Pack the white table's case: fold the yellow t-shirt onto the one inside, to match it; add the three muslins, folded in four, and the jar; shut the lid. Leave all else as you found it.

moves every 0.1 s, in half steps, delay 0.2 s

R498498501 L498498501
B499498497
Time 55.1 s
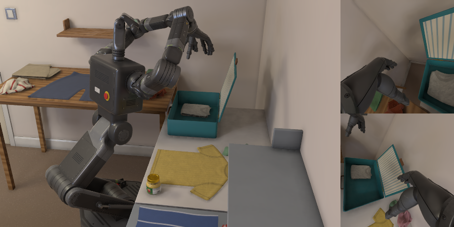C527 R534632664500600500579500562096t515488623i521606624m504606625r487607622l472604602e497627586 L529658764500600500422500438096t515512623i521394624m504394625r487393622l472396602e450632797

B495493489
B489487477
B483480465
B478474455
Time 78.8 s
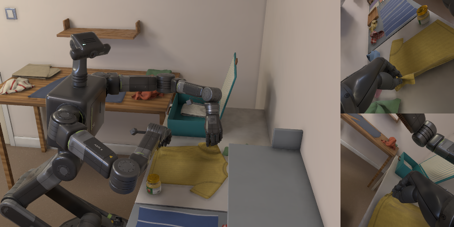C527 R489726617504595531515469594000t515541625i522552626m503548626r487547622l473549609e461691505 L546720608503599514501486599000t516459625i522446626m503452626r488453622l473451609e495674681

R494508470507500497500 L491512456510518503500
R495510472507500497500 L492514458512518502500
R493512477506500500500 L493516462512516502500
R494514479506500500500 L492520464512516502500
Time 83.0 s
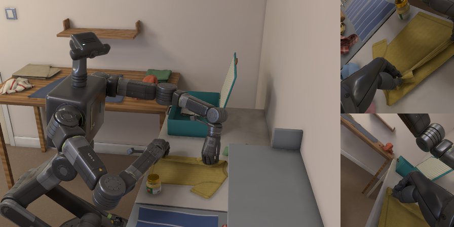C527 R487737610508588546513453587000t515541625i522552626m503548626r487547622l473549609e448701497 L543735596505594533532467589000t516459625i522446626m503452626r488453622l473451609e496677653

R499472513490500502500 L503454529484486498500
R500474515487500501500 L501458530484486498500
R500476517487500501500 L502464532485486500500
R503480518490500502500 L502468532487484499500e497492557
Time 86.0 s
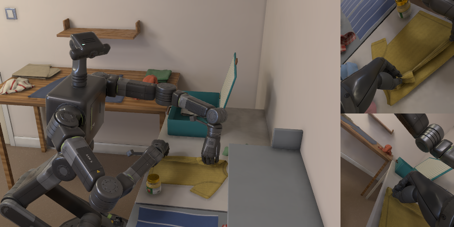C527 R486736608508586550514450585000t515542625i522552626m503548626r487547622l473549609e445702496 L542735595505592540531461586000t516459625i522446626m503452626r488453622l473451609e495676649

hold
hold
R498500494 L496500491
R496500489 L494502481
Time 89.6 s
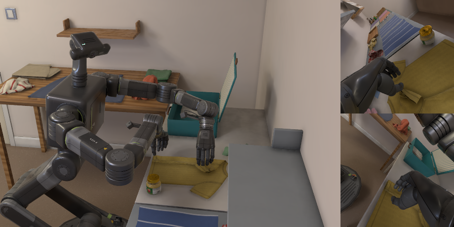C527 R484722597500600500516500599022t515528624i521565625m504565625r487566622l472568609e459677499 L534722576500600499515501599023t515472624i521434625m504434625r488434622l472433609e496680663

R497482475500508500500 L515504542500508500500e500498515
R496464448500516500500 L533510582500516500500e499500530
R496454431500520500500 L542518598500522500500
R494458431500520500500 L532522580500522500500
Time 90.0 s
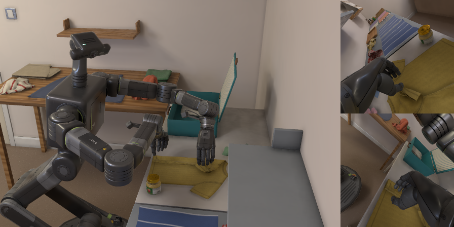C527 R484721594500600500519500598022t515528624i521565625m504565625r487566622l472568609e458676498 L536723580500600500518500598023t515472624i521434625m504434625r488434622l472433609e496680663

R496462432500518500500 L522524554502520499500
R497466434500516500500e444478458 L513528533502516499500
R498470436498514501500 L506538515502514499500
R499474438498512501500 L504544509500512500500
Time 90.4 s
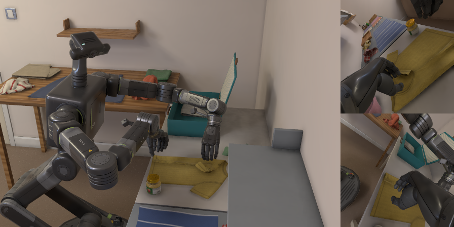C527 R484713580500600501531499595022t515528624i521565625m504565625r487566622l472568609e447672488 L542728594500600500532500595023t515472624i521434625m504434625r488434622l472433609e496681668

R499478440500510500500 L502538506500512500500
R501484444500510500500 L499528503499510498500
R501490448500510500500 L494514496
R500496452498510501500 L488504492
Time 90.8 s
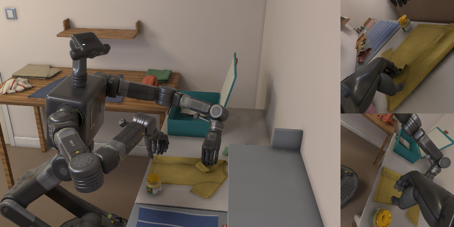C527 R484708568501600501539499592022t515528624i521565625m504565625r487566622l472568609e436669481 L543736596500600500540500592023t515472624i521434625m504434625r488434622l472433609e496685664

R500498457498510501500 L482498481
R501498459500510500500 L474500472
R501498461500512500500 L467500466
R501498461500512500500 L463498461e500500494
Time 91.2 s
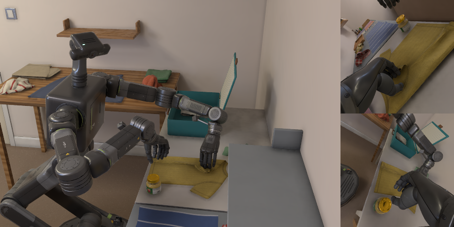C527 R484708558500600500545500589022t515528624i521565625m504565625r487566622l472568609e427669477 L541737593500600500541500591023t515472624i521434625m504434625r488434622l472433609e495686663

R502498462498510501500 L463498461t500499500r500501500l500501500e500498494
R504498462500510500500 L463496463t500494499i500503500m500501500r500505500l500505500
R506500461500510500500 L465498471500498500500t501488497i500506498m500502499
R511498457500512500500 L469494476500496500500t501488496i500506498m500503499
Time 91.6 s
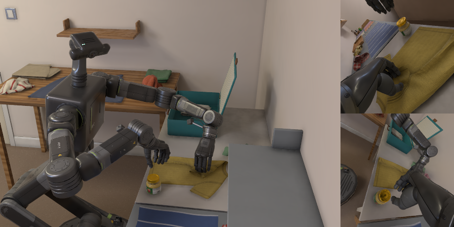C527 R485708550500600500552500586022t515528624i521565625m504565625r487566622l472568609e420669475 L534737585501600500541500591022t515472624i521435625m504434625r488435622l472433609e495686663

R518498454500510500500 L474480483500488500500t501494499m500502500r500502500l500502500
R526496453500512500500 L478460487498482501500t500502501i500499501
R536498451500512500500 L480440493498478501500t499505502m500499501
R541498451498512501500 L483434494498478501500t499511503i500495502m500497501r500494500l500494500
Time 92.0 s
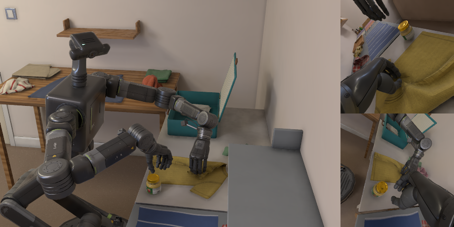C527 R488708541500600501558499582022t515528624i521565625m504565625r487566622l472568609e415669473 L528735580501600501536499593006t516460621i521441623m504437624r488440622l472438609e495687663

R528498467 L488450496500484500500i500496501
Lt500506501
R501496502499500498500
hold
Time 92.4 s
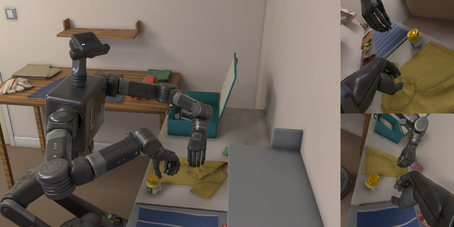C527 R494708533499600500563500578022t515528624i521565625m504565625r487566622l472568609e415670473 L525725579500600500524500597021t515471625i521436625m504435625r488435622l472433609e496682668

hold
hold
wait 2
R488500539500492500500e514494503 L500498500500506500500t500504500i500496500m500496500r500496500l501496500
R478502578500484500500 L502498499500514500500
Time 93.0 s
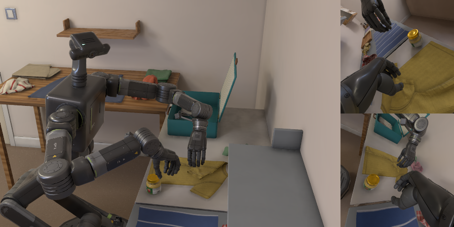C527 R494708533500600500563500578022t515528624i521565625m504565625r487566622l472568609e415670473 L526725579500600500524500597022t515472624i521435625m504434625r488434622l472432609e496682668

R472502602500478500500 L504500499500518500500l500497500
R474504601500478500500 L504502500500516500500
R476506596500478500500 L506502500500516500500
R477508593499478498500 L504502499498516501500
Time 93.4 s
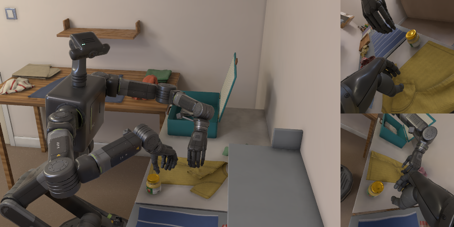C527 R491708544500600500556500583022t515528624i521565625m504565625r487566622l472568609e420669475 L526725578500600500531500595029t515475624i521431625m504431625r488430622l473429609e496682666

R480510590499478498500e562500527 L504504499500516500500
R482512589500478500500 L502506499500516500500
R488512587500480500500 L502506499500516500500
R490516586500482500500 L502506499500514500500
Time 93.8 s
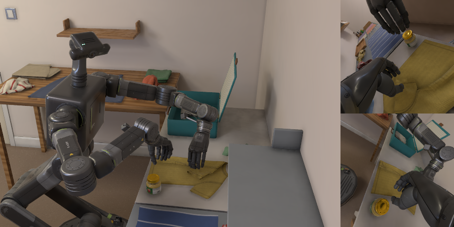C527 R487710562500600500543500590022t515528624i521565625m504565625r487566622l472568609e432670479 L527727578500600500541500591030t515476624i521431625m504431625r488430622l472428609e496683661

R493522589500484500500 L502508499499510498500
R494530591500486500500 L502508499499508498500
R496536592502488499500e569516558 L500510500500506500500
R495542590502488499500 L500512500500506500500
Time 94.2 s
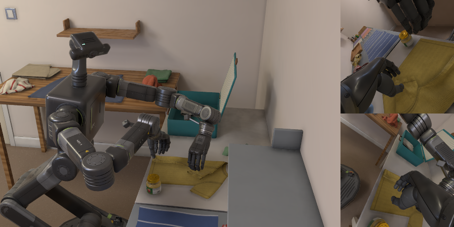C527 R485714579500600499531501595022t515528624i521565625m504565625r487566622l472568609e446672487 L528728577500600500550500587030t515476624i521431625m504431625r488430622l472428609e496683657

R497546583500488500500 L500514500500506500500
R497546572500488500500 L501514502500506500500
R498544555500488500500 L500514500500506500500e499498487
R498540538502490499500 L500514500e498500490
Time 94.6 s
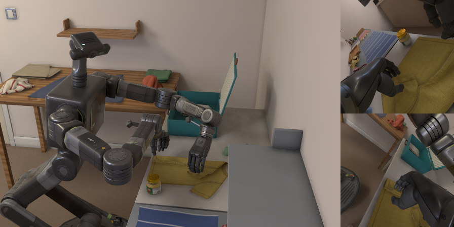C527 R485722597500600500523500597022t515528624i521565625m504565625r487566622l472568609e459676499 L529731577500600500553500585030t515476624i521431625m504431625r488430622l472428609e495684654

R499536518501494497500 L498514501e501502491
R499532507 L499512503500502500500
R498528501 L496514501
R498526501 L498512501
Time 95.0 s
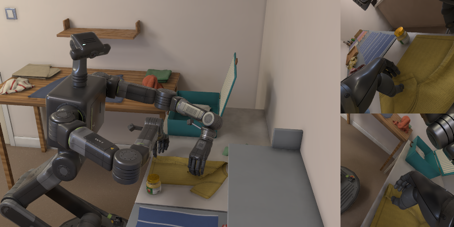C527 R485731605500600500516500599022t515528624i521565625m504565625r487566622l472568609e463681506 L529734577500600500556500583030t515476624i521431625m504431625r488430622l472428609e495684653

R500524500 L498512501
R498522501 L499510503
R498514501 L496508501
hold
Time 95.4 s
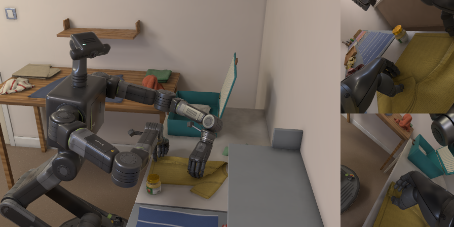C527 R485736605501600500516500599022t515528624i521565625m504565625r487566622l472568609e463684506 L529737577500600500556500583030t515476624i521431625m504431625r488430622l472428609e494685652

L498498501
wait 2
Rt500504500i500497500m500495500r500495500l500495500 Lt500494500i500505500m500505500r500506500l500505500
hold
Ri500496500m500495500r500495500l500495500 Li500505500m500505500r500506500l500505500
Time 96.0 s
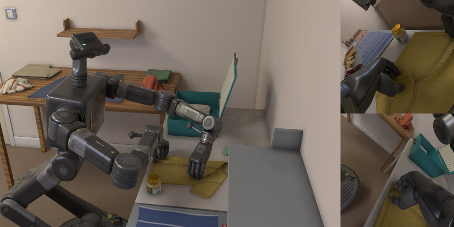C527 R485739605501600500516500599022t515528624i521565625m504565625r487566622l472568609e463685506 L529738577500600500556500583030t515476624i521431625m504431625r488430622l472428609e494686652

Rt500503500i500496500m500495500r500495500l500495500 Lt500496500i500505500m500505500r500506500l500505500
Rt500503500i500496500m500495500r500495500l500495500 Lt500496500i500505500m500505500r500506500l500505500
Rt500503500i500496500m500495500r500494500l500495500 Lt500496500i500506500m500505500r500506500l500505500
Rt500504500i500496500m500495500r500494500l501495500 Lt500496500i500506500m500506500r500506499l500505500
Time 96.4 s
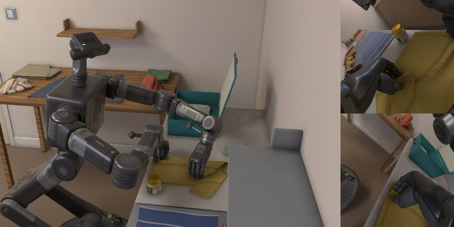C527 R485738605501600500516500599013t515532624i521561625m504559625r487560622l472561609e463685506 L529738577500600500556500583017t515470624i521437626m504437626r488438622l472435609e494686652

Ri500496500m500495500r500494500l501495500 Lt500495500i500506500m500506500r500506499l501505500
Rt500504500i500496500m500494499r500494500l500495500 Lt500495500i500506500m500506500r500506500l501506500
Rt500504500i500495500m500494499r500495500l500495500 Lt500495500i500506500m500506500l500505500
Rt500504500i500495500m500495500l500496500 Lt500495500i500507499m500506500r500505500l500505500
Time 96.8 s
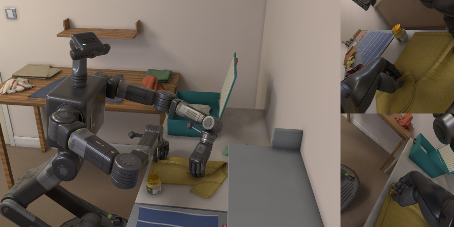C527 R485738605501600500516500599003t515536624i521556625m504553626r487552622l473555609e463685506 L529738577500600500556500583005t515465625i521445626m504444626r488446621l472442609e494686652

Rt500506500i500494500 Lt500493499m500506499r500504500l500505500
Rt500507500i500494499 Lt500492499l500505500
Rt500506499i499497499 Lt502481493i499511496m500505497
Rt501520492i498489496m501494496 Lt504467485i497519492m501509495
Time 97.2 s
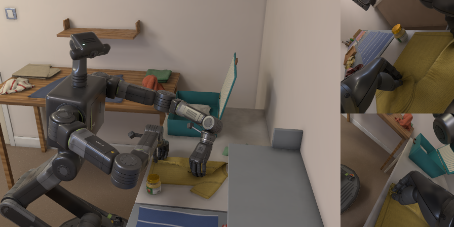C527 R485738605501600500516500599000t515537625i521552626m503549626r487547622l472550609e463685506 L529738577500600500556500583000t515463626i522449626m504450627r487452622l472448609e494686652

Rt504534483i498481491m502490494 Lt506457475i496525487m502513492
Rt506543475i498475488m502487492
Lt506458476
Li496525487m503512494
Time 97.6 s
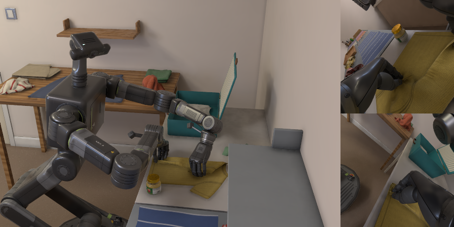C527 R485738605501600500516500599000t515539625i520552626m505549626r487547622l472549609e463685506 L529738577500600500556500583000t514461625i523450626m503451626r488453622l472451609e494686652

hold
hold
Lm500513492
hold
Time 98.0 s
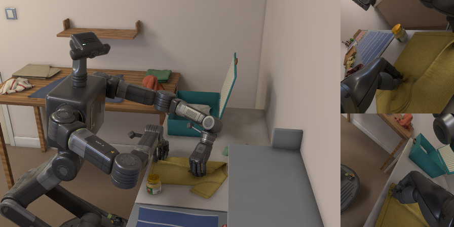C527 R485738605501600500516500599000t515540625i521552626m504548626r487547622l472549609e463685506 L529738577500600500556500583000t514459625i522449626m505450626r488453622l472452609e494686652

hold
hold
hold
hold
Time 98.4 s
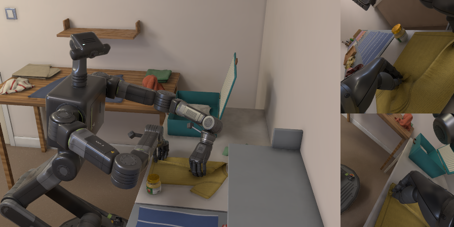C527 R485738605501600500516500599000t515540625i521552626m504548626r487547622l472549609e463685506 L529738577500600500556500583000t514458624i522449626m503450626r488453622l472452609e494686652

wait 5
R499492503 L500488506500494500500
R498486505 L504478511500490500500
R499482507 L509470516499488498500
R499482507 L509468516499488498500
R500484506 L506468515500488500500
R499484507 L505472513500490500500
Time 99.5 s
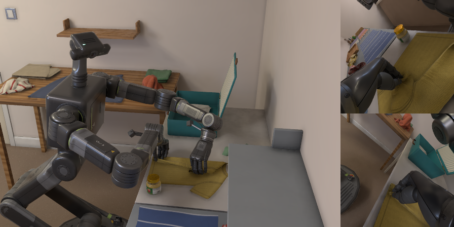C527 R485737605501600500516500599000t515540625i521552626m504548626r487547622l472549609e463685506 L530735578500600500552500585000t514458624i522449626m503450626r488453622l472452609e495685655

L504480509500494500500
hold
hold
hold
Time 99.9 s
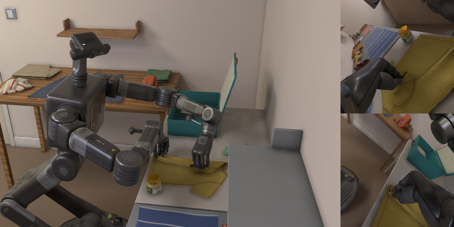C527 R485734606501600500516500599000t515540625i521552626m504548626r487547622l472549609e464683507 L531730581500600500546500589000t514458624i522449626m503450626r488453622l472452609e496683659

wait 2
R500490504 L503476514500492500500
R499484509 L509456527500486500500
R501478513500498500500e510484509 L514442540498482501500
R499482513 L511450543498482501500
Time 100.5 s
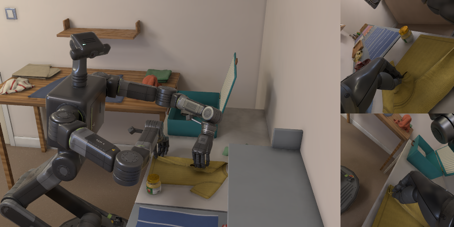C527 R485734606501600500516500599000t515540625i521552626m504548626r487547622l472549609e464683507 L532729581500600500545500589000t514458624i522449626m503450626r488453622l472452609e496683660

R502484514 L512456545500482500500e502476547
R500486517499500503500 L512462545500484500500
R501486519494500502500 L511470549494482502500
R502490521488500503500 L511478554490480502500
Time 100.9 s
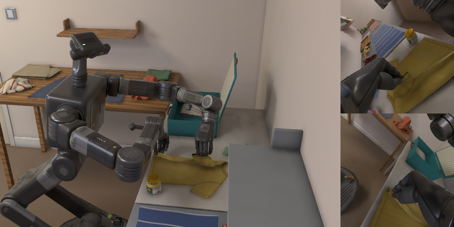C527 R486730609500600500515500599000t515540625i521552626m504548626r487547622l472549609e466681509 L534719589500600500534500594000t514458624i522449626m503450626r488453622l472452609e496679669

R502492525484500502500 L514482561486480503500
R503492529480500504500 L513484564484480504500
R501492530479500502500 L512486566484478504500
R503494529481500501500 L511490565484478504500e476512568
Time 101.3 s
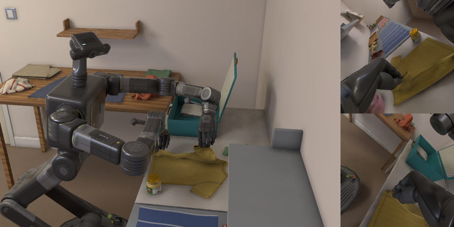C527 R486729612498600493515507599000t515540625i521552626m504548626r487547622l472549609e470678515 L537715599499600494521506597000t514458624i522449626m503450626r488453622l472452609e495678681

R502496525483500500500 L509496561487480505500e476510559
R501500523486500502500 L510502556490482506500e477510550
R500504522488500503500 L508510553491482506500
R502508521488500503500 L508520551493482505500
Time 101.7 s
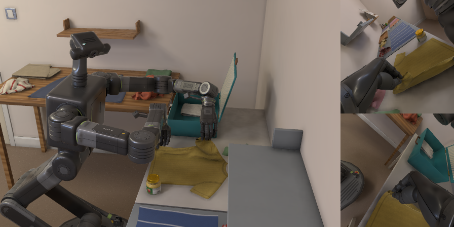C527 R487728618497598481515520597000t515541625i521552626m504548626r487547622l472549609e475673526 L540713612497599484507516598000t514458624i522449626m503450626r488453622l472452609e490681695

R503510518489500500500 L507530549495482504500
R501512519489500500500 L507538549495484504500
R500516517489500500500 L507542549493482505500
R500518517490500502500 L505544545493484505500
